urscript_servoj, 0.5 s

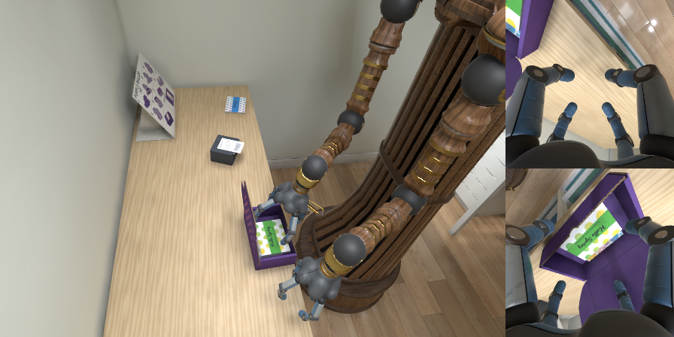R joints -48 15 -2 93 -14 -93 43, 547 191 115, 34 3 -94, 94 6 34, 163, tips 0 -91 179, 92 0 179, 0 91 179, -91 0 179. L joints 3 0 30 113 10 -98 -33, 539 482 126, 31 0 -95, -95 4 -31, 82, tips 0 51 179, 50 0 179, 0 -51 179, -50 0 179. Torso joints 561. Base. Camera 787 828 1107, -14 -67 -73, -99 16 5
servoj([-0.8295, 0.2559, -0.0296, 1.6244, -0.2360, -1.6218, 0.7551]) # right
rq_move(43) # right
set_thumb([0.000, -0.091, 0.179]) # right
set_index([0.092, 0.000, 0.179]) # right
set_middle([0.000, 0.091, 0.179]) # right
set_ring([-0.091, 0.000, 0.179]) # right
servoj([0.0580, 0.0050, 0.5180, 1.9749, 0.1690, -1.7083, -0.5682]) # left
rq_move(148) # left
set_thumb([0.000, 0.051, 0.179]) # left
set_index([0.050, 0.000, 0.179]) # left
set_middle([0.000, -0.051, 0.179]) # left
set_ring([-0.050, 0.000, 0.179]) # left
set_torso([0.561])
set_base([0.000, 0.000, 0.0000])

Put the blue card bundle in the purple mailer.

servoj([-0.7288, 0.1147, 0.0243, 1.8387, -0.2013, -1.6997, 0.6221]) # right
rq_move(41) # right
set_thumb([0.000, -0.092, 0.179]) # right
servoj([0.0584, 0.0057, 0.5183, 1.9739, 0.1686, -1.7080, -0.5688]) # left
set_thumb([0.000, 0.050, 0.179]) # left
set_index([0.051, 0.000, 0.179]) # left
set_ring([-0.051, 0.000, 0.179]) # left
set_base([0.000, 0.000, -0.0001])
